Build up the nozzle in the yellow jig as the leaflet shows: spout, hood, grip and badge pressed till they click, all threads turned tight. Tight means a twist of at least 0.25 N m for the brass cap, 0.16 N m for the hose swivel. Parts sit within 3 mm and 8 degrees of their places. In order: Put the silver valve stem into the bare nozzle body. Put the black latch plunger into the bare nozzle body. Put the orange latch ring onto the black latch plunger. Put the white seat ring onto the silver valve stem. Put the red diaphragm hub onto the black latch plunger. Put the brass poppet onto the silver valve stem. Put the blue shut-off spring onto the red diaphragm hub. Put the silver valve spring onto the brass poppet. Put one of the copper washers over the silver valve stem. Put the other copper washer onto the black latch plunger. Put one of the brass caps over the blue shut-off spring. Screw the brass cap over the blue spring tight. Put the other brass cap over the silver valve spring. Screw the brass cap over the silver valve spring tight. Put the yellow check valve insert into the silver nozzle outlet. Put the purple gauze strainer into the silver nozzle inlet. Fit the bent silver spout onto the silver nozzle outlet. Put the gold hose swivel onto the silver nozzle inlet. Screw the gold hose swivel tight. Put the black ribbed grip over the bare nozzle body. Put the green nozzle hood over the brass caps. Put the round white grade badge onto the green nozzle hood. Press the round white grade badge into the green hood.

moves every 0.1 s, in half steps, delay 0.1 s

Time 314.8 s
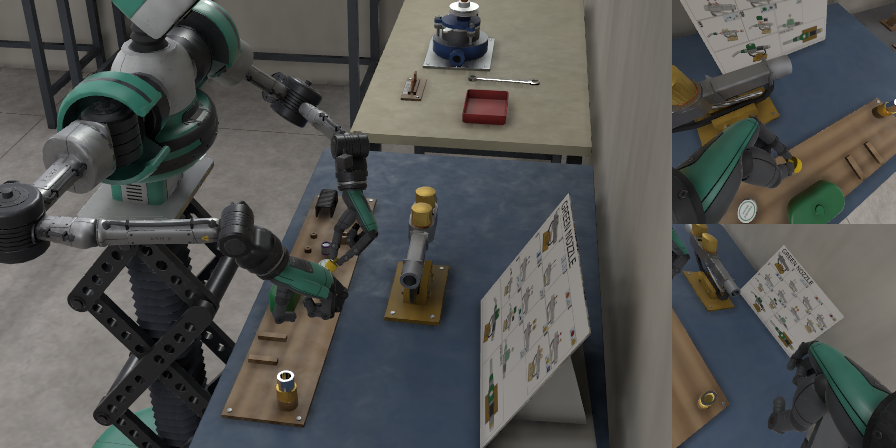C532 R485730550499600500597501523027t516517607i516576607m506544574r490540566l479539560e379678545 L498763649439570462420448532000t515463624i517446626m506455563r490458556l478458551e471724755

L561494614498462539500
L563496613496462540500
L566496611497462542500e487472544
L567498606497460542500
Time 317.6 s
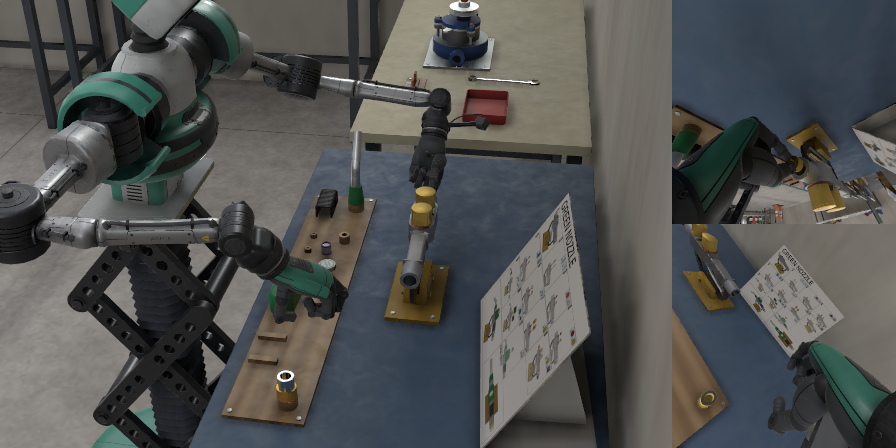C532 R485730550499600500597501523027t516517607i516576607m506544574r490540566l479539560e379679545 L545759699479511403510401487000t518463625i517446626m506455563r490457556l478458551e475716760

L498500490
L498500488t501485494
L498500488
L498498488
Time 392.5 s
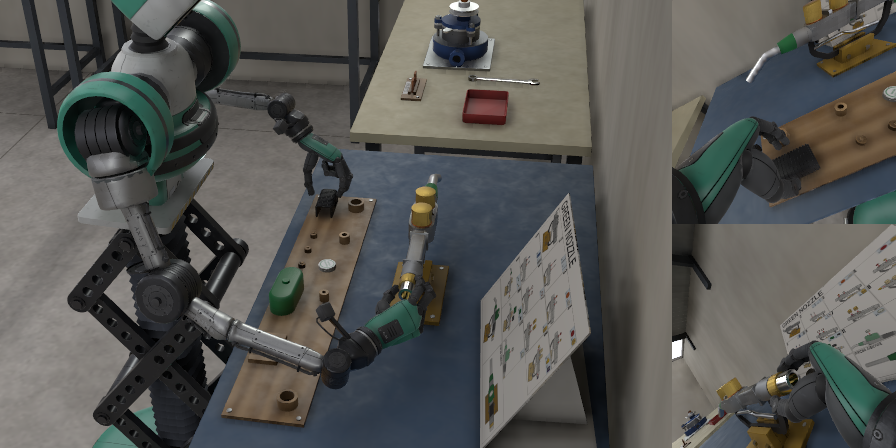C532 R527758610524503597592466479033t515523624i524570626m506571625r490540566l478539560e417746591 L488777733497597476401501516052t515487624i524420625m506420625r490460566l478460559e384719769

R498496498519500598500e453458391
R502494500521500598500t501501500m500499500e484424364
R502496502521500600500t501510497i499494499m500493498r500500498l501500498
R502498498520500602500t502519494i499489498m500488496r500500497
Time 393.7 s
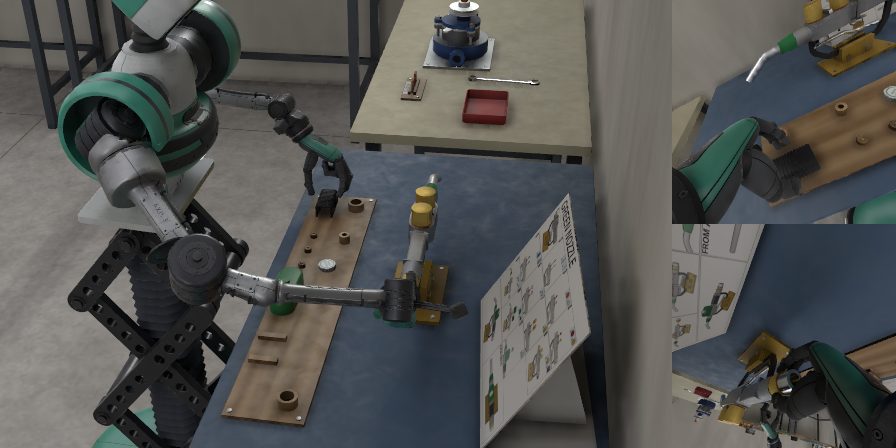C532 R528758610515501599473596503028t514527624i524569625m506571625r490540560l479540554e446714571 L488777733497597476401501516052t515487624i524420625m506420625r490460566l478460559e384719769

R500498498509500541500
R498498498503500516500
Rr500501499l500501499
hold
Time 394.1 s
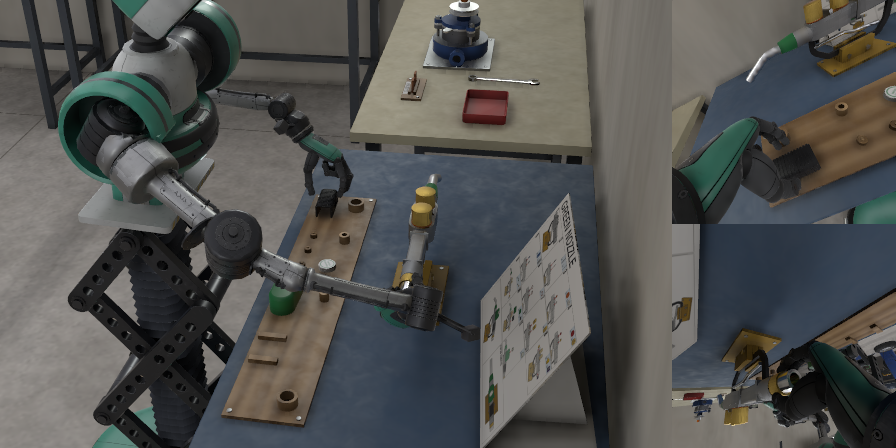C532 R528758610515500599450586507028t515527624i524569625m506571625r490541557l478541552e453711577 L488777733497597476401501516052t515487624i524420625m506420625r490460566l478460559e384719769

Rt502518495i499491498m500490497
R500498498502500498500t500506498i500497499m500497499
R500500498500500492500t500499500i500501500m500501500r500499500l500499501
R500500498495500466500t500499500i500501500m500501500
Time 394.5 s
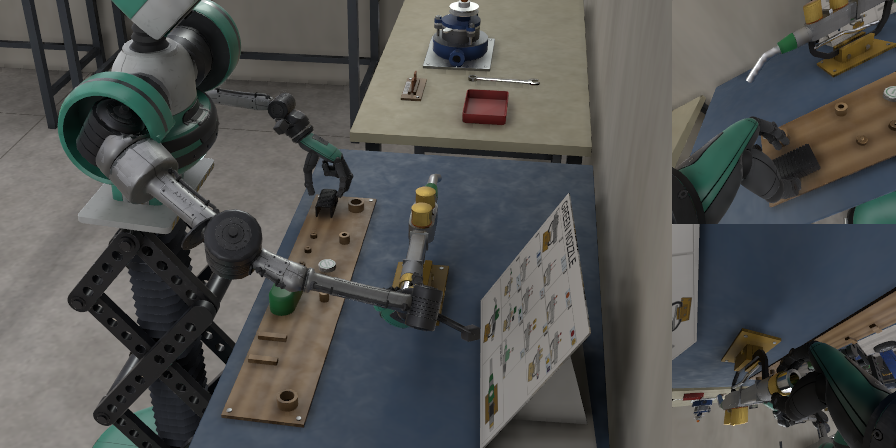C532 R528758610515501599452587507030t515526624i524570625m506572626r490541557l478541552e453711576 L488777733497597476401501516052t515487624i524420625m506420625r490460566l478460559e384719769

R498500498490500443500t500498500i500502500m500502500
R496496499487498429500t500498500i500503500m500502500
R496496501483498412500t499495500i500505500m500504500r500500502l501500501e406524442
R498496502482500394500t499494500i500503500m500502500l501499504
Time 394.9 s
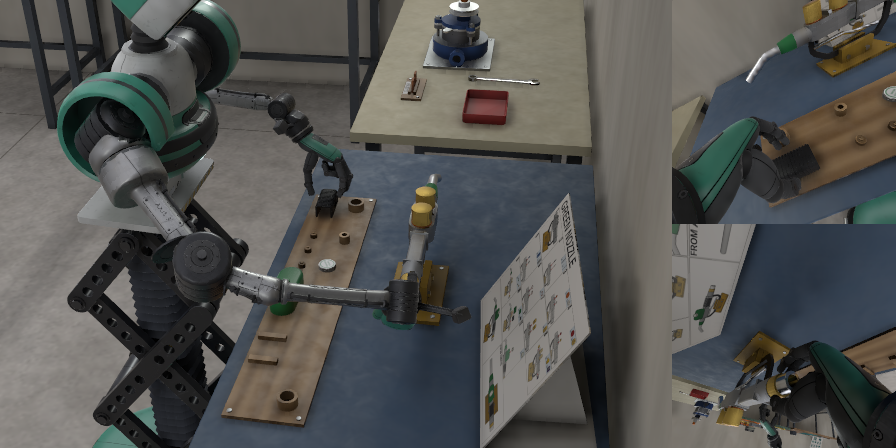C532 R528758609515503599488599499036t515523624i524573625m506574626r490541557l478540552e442715567 L488777732497597476401501516052t515487624i524420625m506420625r490460566l478460559e384719769

R497496503480500384500t500495500r500501505
R497494503479500382500t500498500r500500504
R497496503478500384500l500500502
R499498504478500386500r500500502l500500502e430584556
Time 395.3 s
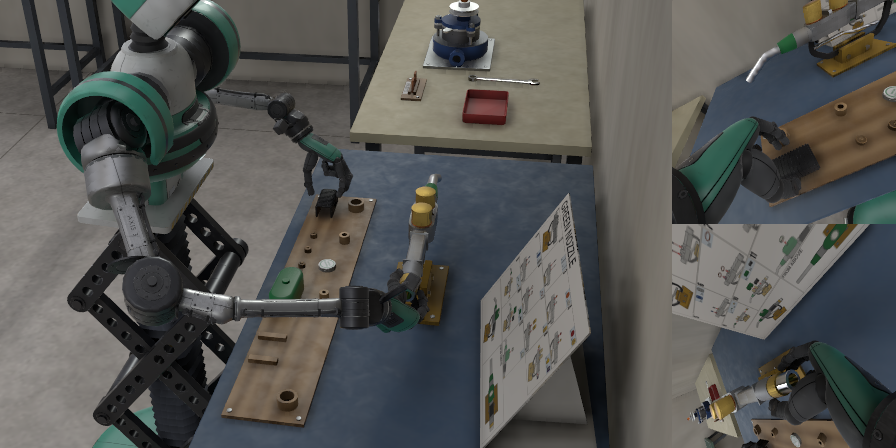C532 R527758610516505599563577486043t515518624i524575625m506576626r490541562l479539556e422722561 L487777733497597476401501516052t515487624i524420625m506420625r490460566l478460559e384719769

R500500500481502392500i499500500r500500502e449606605
R497504496482504397500l500500502
R497504495483504399500r500500502
R498504498480504398500
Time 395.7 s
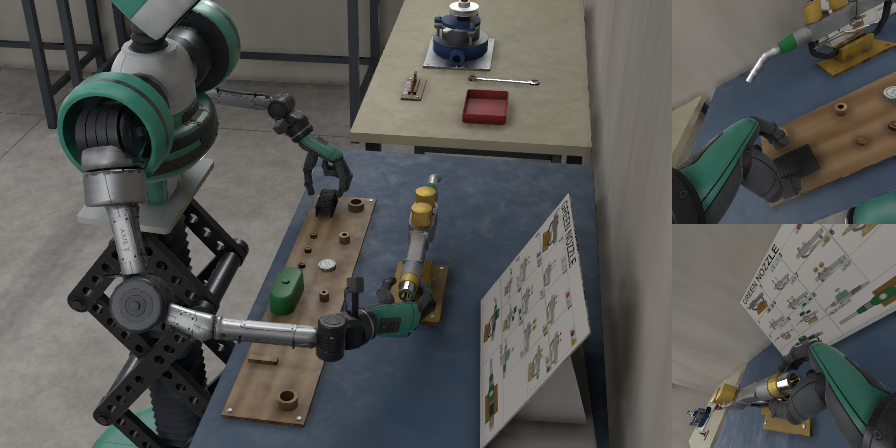C532 R527758610520506598597511479043t515518624i523575625m506576626r490541564l478539559e412740577 L488776733497597476401501516052t515487624i524420625m506420625r490460566l478460559e384719769

R498504500484504403500r500500502
R500502502491502439500
hold
hold
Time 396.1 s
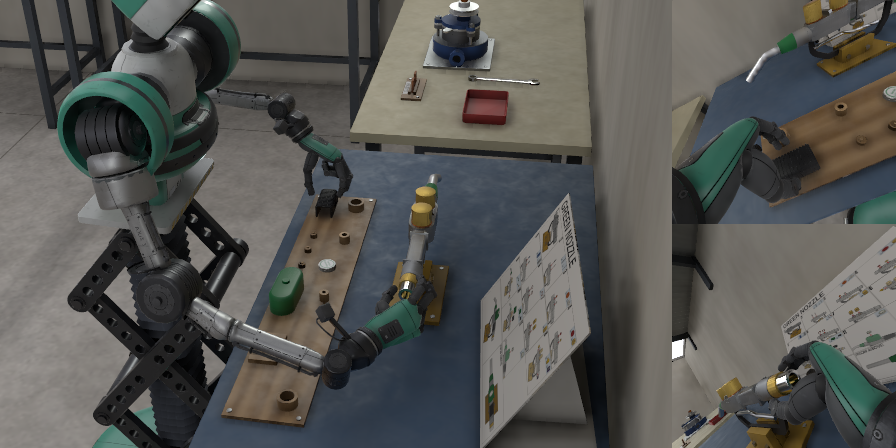C532 R527758610524503597588457480043t515518624i523575625m506576626r490541566l478539559e420745593 L488777733497597476401501516052t515487624i524420625m506420625r490460566l478460559e384719769

hold
hold
hold
R500500498
hold
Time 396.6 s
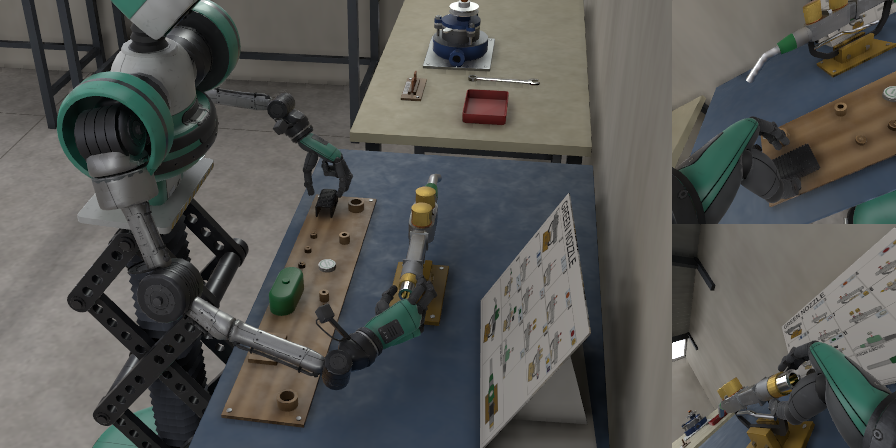C532 R527758610524503597588458480043t515518624i523575625m506576626r490541566l478539559e421745594 L488777733497597476401501516052t515487624i524420625m506420625r490460566l478460559e384719769

R498500498
hold
hold
Rm500499499
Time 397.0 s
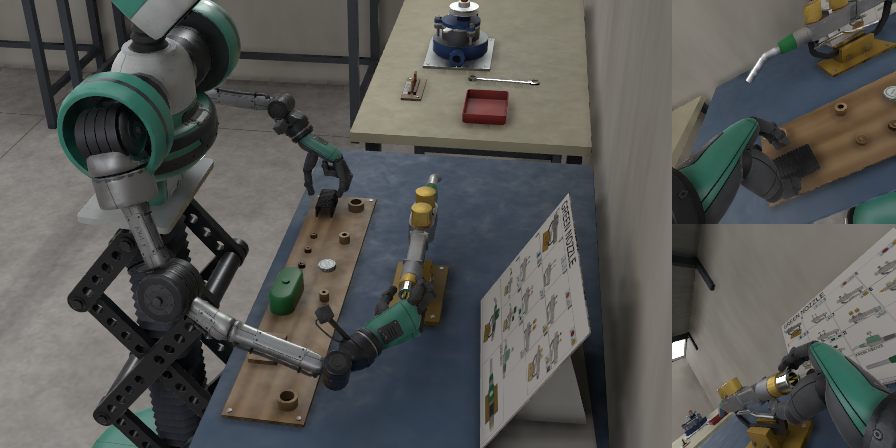C532 R527758609524503597588458480042t515518624i523575625m506575626r490541566l478539559e421745593 L488777733497597476401501516052t515487624i524420625m506420625r490460566l478460559e384719769

Rt500505500i500496500m500494499
R500500500500500502500
R500500500501500506500t500505500i500496500
R500500500501500514500t500504500i500496500m500501500
R500500500505500534500t500504500i500496500
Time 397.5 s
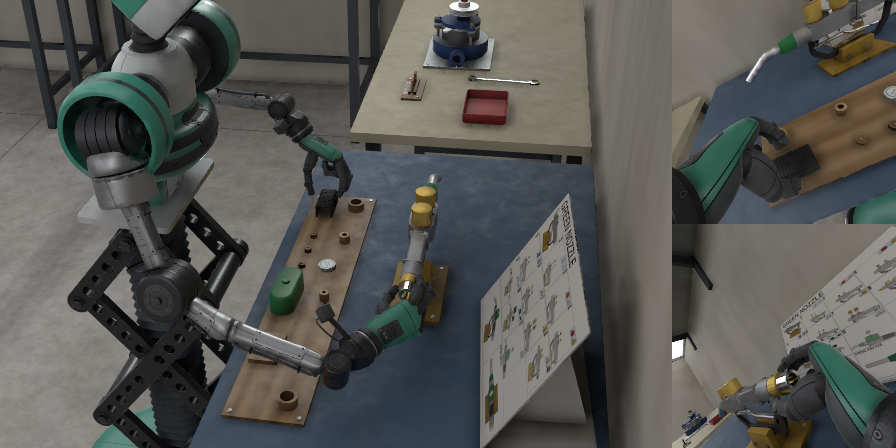C532 R527758609524503597589460480034t515523624i523571625m506571625r490541566l478539559e420745593 L488777733497597476401501516052t515487624i524420625m506420625r490460566l478460559e384719769

R498498500511500553500t500504500i500501500
R498498500513500563500t501500500i500499500
R500498500514500565500t502509498i499494499m500495499r500500499l501500499
R502500498512500567500t502517495i499488497m500490497r500500497l501500497
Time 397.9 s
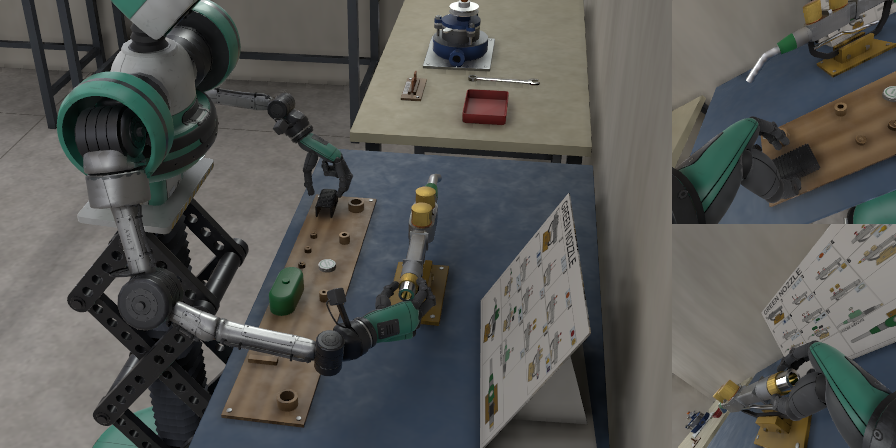C532 R527758610522505598598503478032t515526624i524571626m506573625r490541566l478539559e412743584 L487777733497597476401501516052t515487624i524420625m506420625r490460566l478460559e384719769

R502500498512500567500t502522493i498487497m500488497e492456422
R502498498514502565500t502523492i498487496m499489496r500500497
R502498498513502563500i498488497m499490497r500500497l500500498
R502500498513500561500l500501498
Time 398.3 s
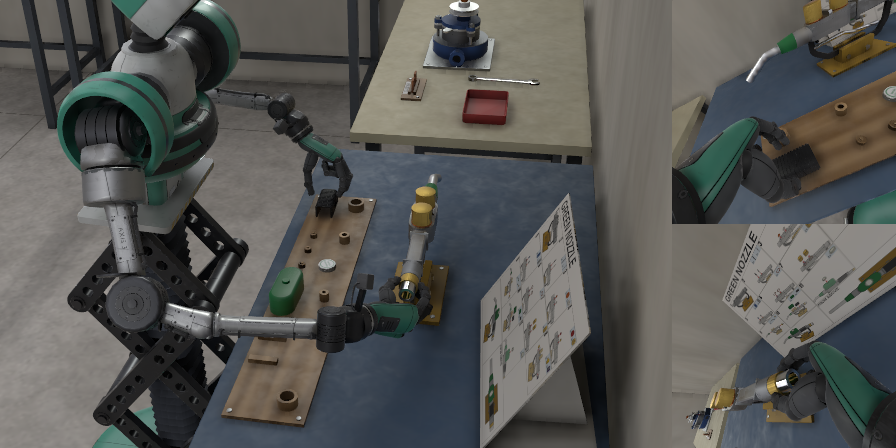C532 R527758610520505598588542480028t515527624i524570625m506571625r491541563l479539556e411737573 L487777733497597476401501516052t515487624i524420625m506420625r490460566l478460559e384719769

R502500498511500561500r499500497l501501498
R502500498511500561500t502519494i498489497m500491497r499500497l501501498
R502500498513500561500t502521493i498488497l500501498
R502500498513500561500t502522493i498487497m500490497r500501497l500500498
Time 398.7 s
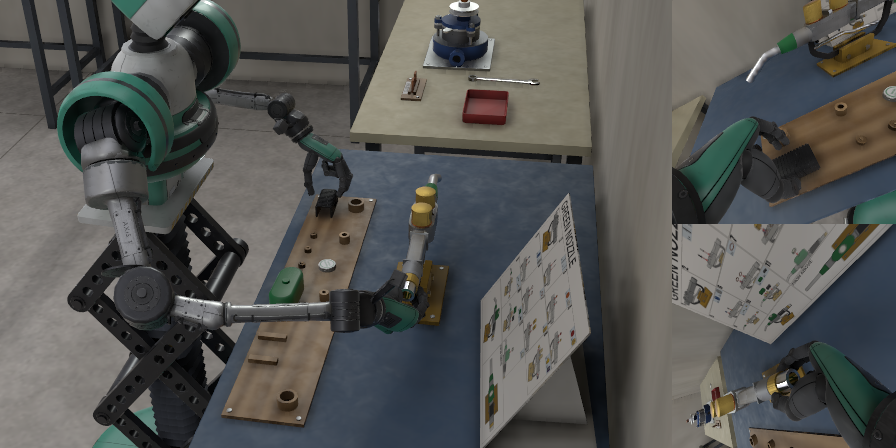C532 R527758610518505598562577485028t515527624i524570625m506570625r490540559l479541554e417729565 L488777733497597476401501516052t515487624i524420625m506420625r490460566l478460559e384719769

R502500498513498561500l500500498
R502500498513498561500r500501498l500501498
R502500498513500561500
R502500498513500561500
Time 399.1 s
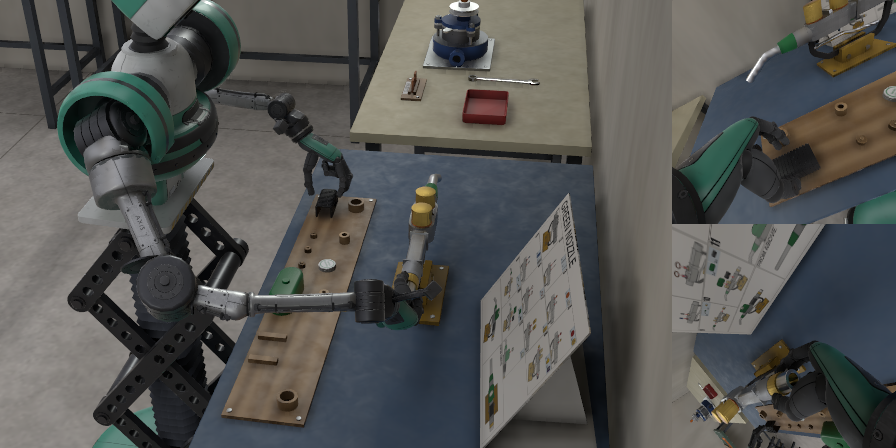C532 R528758610516503599519598494028t513527624i524569625m506570625r490541557l478542551e430723565 L488777733497597476401501516052t515487624i524420625m506420625r490460566l478460559e384719769

R500502498513498561500t505523492i498489497r500501499
R500502498513498563500
R498500498513498561500
R498500498509500545500t510524492r500501500
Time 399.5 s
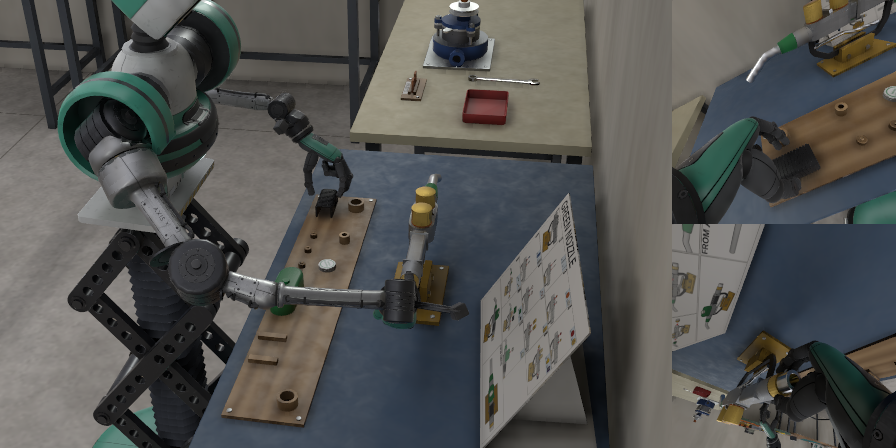C532 R528758609515501599476597503028t510527623i525568625m506571625r490542556l478542551e443718571 L488777733497597476401501516052t515487624i524420625m506420625r490460566l478460559e384719769

R500498498497500486500
R498498498
Rt512524492m500489496
hold
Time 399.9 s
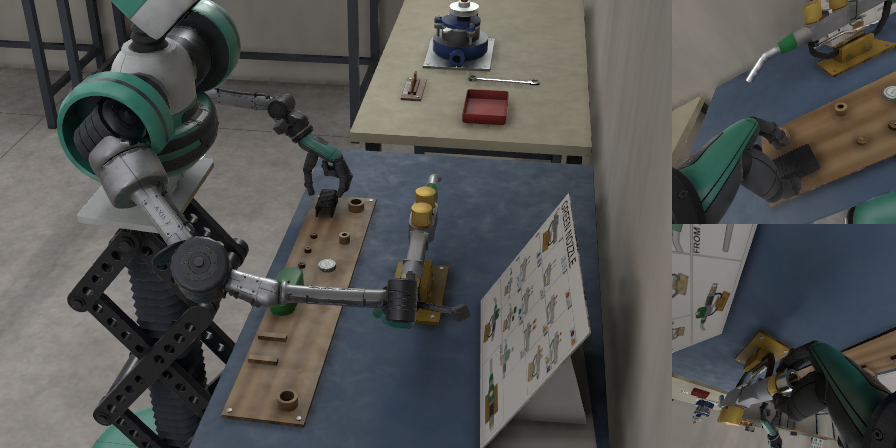C532 R528758610515502599482598501028t513527624i525569625m506571625r490543556l478542551e441719570 L487776733497597476401501516052t515487624i524420625m506420625r490460566l478460559e384719769

hold
L502508500498502498500
L504516499496504499500
L504520499496502499500
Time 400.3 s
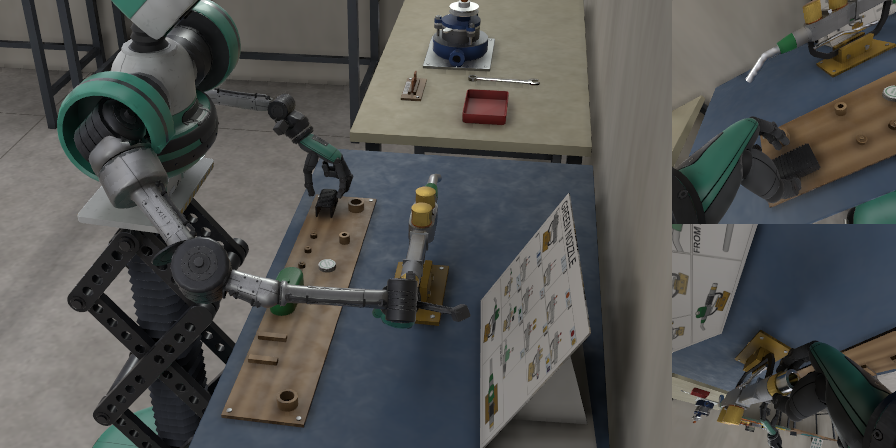C532 R528758610515502599482598501028t513527624i525569625m507570625r490543556l478542551e441719570 L488778733498597475401502517052t515487624i524420625m506420625r490460566l478460559e384719769

L502518500
L500514498
Rt510524492i497488497 L500510500
L500506500
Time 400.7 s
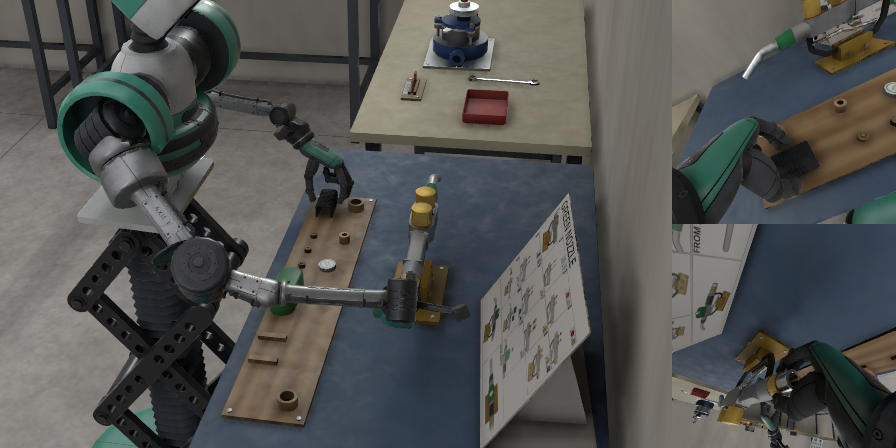C532 R528758610515502599482598501028t513527624i525569625m507570625r490543556l478542551e441719570 L488781733498597474401502517052t515487624i524420625m506420625r490460566l478460559e385720770

hold
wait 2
Rt506512497i499494498m499495498 Lt500495500i500505500m500504500
Rt499500500i500499500m500499500
Rt500499500i500501500m500501500 Li500505500m500504500
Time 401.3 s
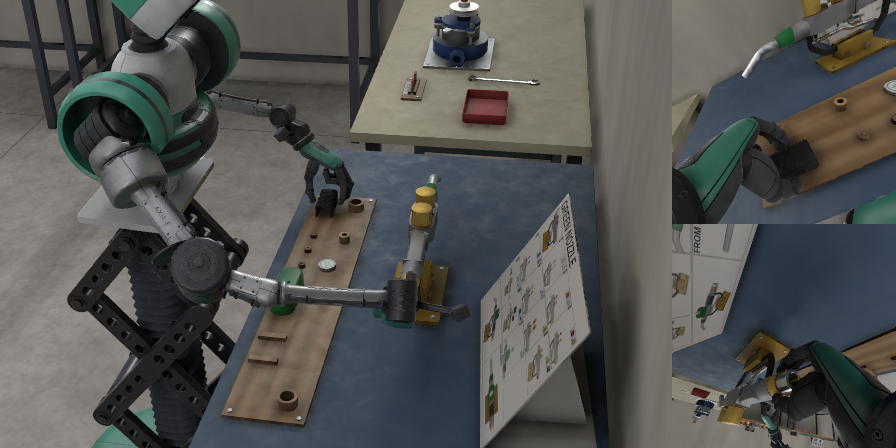C532 R528758609515502599482598501029t513526624i524569625m506571625r490543556l478542551e441719570 L488782733498597474401502517048t515485624i524422625m506422625r490460566l478460559e385720770

Rt500499500i500502500m501502500 Lt499496500i500505500m500504500
Rt501499500i500503500m500503500 Lt499496500i500505500m500504500
Rt501498500i500503500m500503500 Li500505500m500504500
Rt502490500i500508500m500508500r500499502l500499503 Lt500499500i500502500m500504500
